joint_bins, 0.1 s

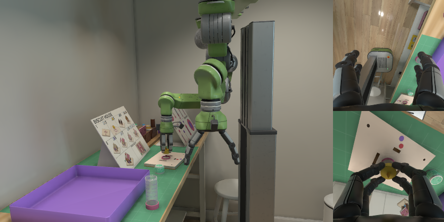R joints -26 -38 39 93 143 112 69, 312 -85 63, 5 1 -100, -19 98 0, 14, tips 19 -14 145, 18 15 146, -18 16 146, -18 -16 145. L joints 80 -47 81 76 124 142 -136, 131 494 209, 0 0 -100, 100 1 0, 126, tips 18 74 147, 18 -74 147, -18 -74 147, -18 74 147. Torso joints 838. Base. Camera 202 1328 496, 7 -98 -16, -100 -7 -3

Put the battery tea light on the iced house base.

130 131 127 124 128 128 126 0 128 128 128 128 128 128 128 128 128 128 128 128 128 128 128 128 128 128 128 255 128 128 128 128 128 128 128 128 128 128 128 128 128 128 128 128
